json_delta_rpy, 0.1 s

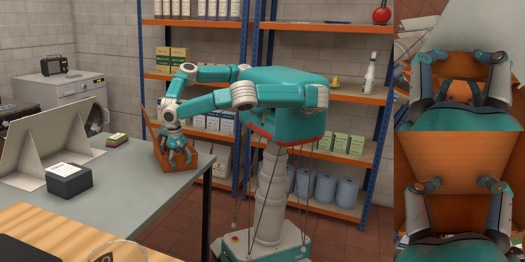R 533 -113 817, 0 -6 -100, 64 -77 5, 80, tips 0 -47 123, 47 0 123, 0 47 123, -46 0 123. L 552 85 837, -13 1 -99, 77 63 -9, 41, tips 0 39 122, 36 0 122, 0 -16 120, -17 0 121. Base. Camera 976 1266 1424, -37 -87 -34, -92 39 2

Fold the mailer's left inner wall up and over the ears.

{"right": {"grip": 0.65, "thumb": {"thumb_x": 0.0, "thumb_y": 1.0, "thumb_z": -0.1}}, "left": {"position": {"x": 0.0, "y": 1.1, "z": 1.5}, "grip": 0.18, "thumb": {"thumb_x": 0.0, "thumb_y": -2.4, "thumb_z": 0.3}, "index": {"index_x": -1.5, "index_y": 0.0, "index_z": -1.1}, "middle": {"middle_x": 0.0, "middle_y": 1.4, "middle_z": -1.1}}}
